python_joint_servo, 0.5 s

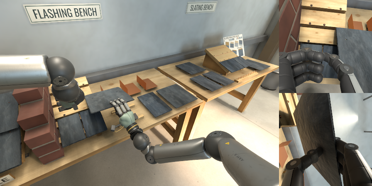R joints 58 22 -109 79 70 -12 60, 690 13 220, 80 44 41, -33 -23 91, 0, tips 0 -13 142, 23 5 146, 0 5 146, -23 4 146. L joints 120 28 -116 106 -74 -24 -85, 670 196 273, 67 22 -71, 33 -94 2, 0, tips 0 0 145, 23 -11 108, 0 -11 108, -23 -11 108. Torso joints 704. Base. Head -10 35. Camera 144 -15 666, 80 -14 -58, -18 -98 0
right.servo_j([1.016, 0.385, -1.907, 1.386, 1.218, -0.207, 1.047])
right.gripper.move(0.000)
right.move_thumb(0.000, -0.013, 0.142)
right.move_index(0.023, 0.005, 0.146)
right.move_middle(0.000, 0.005, 0.146)
right.move_ring(-0.023, 0.004, 0.146)
left.servo_j([2.086, 0.497, -2.031, 1.857, -1.296, -0.411, -1.477])
left.gripper.move(0.000)
left.move_thumb(0.000, 0.000, 0.145)
left.move_index(0.023, -0.011, 0.108)
left.move_middle(0.000, -0.011, 0.108)
left.move_ring(-0.023, -0.011, 0.108)
torso.move(0.704)
base.move(0.000, 0.000, 0.000)
head.move(-0.179, 0.619)

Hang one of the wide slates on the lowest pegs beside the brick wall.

right.servo_j([0.904, 0.146, -1.818, 1.293, 1.228, -0.199, 0.863])
right.move_thumb(0.000, 0.001, 0.137)
right.move_index(0.023, -0.010, 0.138)
right.move_middle(0.000, -0.007, 0.140)
right.move_ring(-0.023, -0.008, 0.140)
left.servo_j([2.087, 0.496, -2.031, 1.858, -1.297, -0.411, -1.476])
left.move_thumb(0.000, 0.001, 0.145)
left.move_index(0.023, -0.011, 0.109)
left.move_middle(0.000, -0.011, 0.109)
left.move_ring(-0.023, -0.011, 0.109)
head.move(-0.178, 0.620)
